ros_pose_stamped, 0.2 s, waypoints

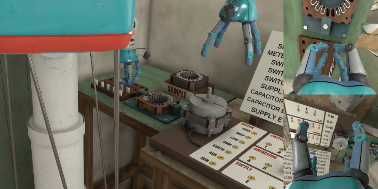R 419 -6 322, 0 0 -100, 0 100 0, 126, tips 0 -73 123, 72 0 123, 0 72 123, -72 0 123. L 290 456 74, 7 -11 -99, -6 -99 10, 23, tips 0 18 123, 17 0 123, 0 -18 123, -16 0 123. Base. Camera -24 -689 534, 28 87 -40, 96 -28 6
right_pose: {position: {x: 0.4189, y: -0.0061, z: 0.3223}, orientation: {x: -0.001, y: -1.000, z: 0.000, w: 0.001}}
right_gripper: {position: 0.1261}
right_thumb: {thumb_x: 0.0000, thumb_y: -0.0726, thumb_z: 0.1232}
right_index: {index_x: 0.0724, index_y: 0.0000, index_z: 0.1233}
right_middle: {middle_x: 0.0000, middle_y: 0.0724, middle_z: 0.1233}
right_ring: {ring_x: -0.0724, ring_y: 0.0000, ring_z: 0.1233}
left_pose: {position: {x: 0.2895, y: 0.4559, z: 0.0736}, orientation: {x: 0.998, y: -0.029, z: 0.035, w: 0.052}}
left_gripper: {position: 0.0228}
left_thumb: {thumb_x: 0.0000, thumb_y: 0.0179, thumb_z: 0.1229}
left_index: {index_x: 0.0172, index_y: 0.0000, index_z: 0.1230}
left_middle: {middle_x: 0.0000, middle_y: -0.0183, middle_z: 0.1232}
left_ring: {ring_x: -0.0165, ring_y: 0.0000, ring_z: 0.1230}
base: {forward: 0.0000, left: 0.0000, turn_left: 0.000}

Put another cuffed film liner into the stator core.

right_pose: {position: {x: 0.4190, y: -0.0060, z: 0.3220}, orientation: {x: -0.001, y: -1.000, z: 0.000, w: 0.001}}
left_pose: {position: {x: 0.2694, y: 0.5093, z: 0.0695}, orientation: {x: 0.983, y: 0.159, z: 0.039, w: 0.084}}
left_gripper: {position: 0.0214}
left_thumb: {thumb_x: 0.0000, thumb_y: 0.0175, thumb_z: 0.1228}
left_index: {index_x: 0.0178, index_y: 0.0000, index_z: 0.1234}
left_middle: {middle_x: 0.0000, middle_y: -0.0180, middle_z: 0.1231}
left_ring: {ring_x: -0.0168, ring_y: 0.0000, ring_z: 0.1230}
base: {forward: 0.0001, left: 0.0000, turn_left: 0.000}
